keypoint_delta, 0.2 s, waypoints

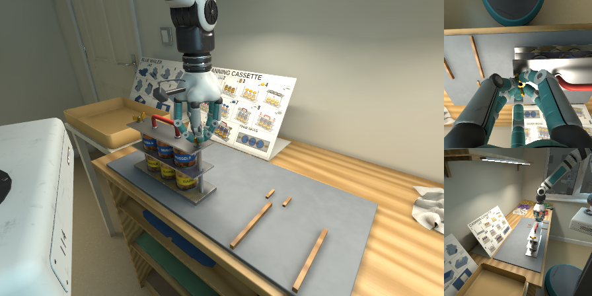R -51 234 487, 0 100 -1, 9 1 100, 8, tips 0 -11 145, 19 -10 146, 11 12 146, -4 8 147, -7 -2 146. Base. Camera 1252, 0 48 88, 100 1 0

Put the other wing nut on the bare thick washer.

R497500497500501510499500493t500506497i488508493m492492494r508487491l512504492 B500500500
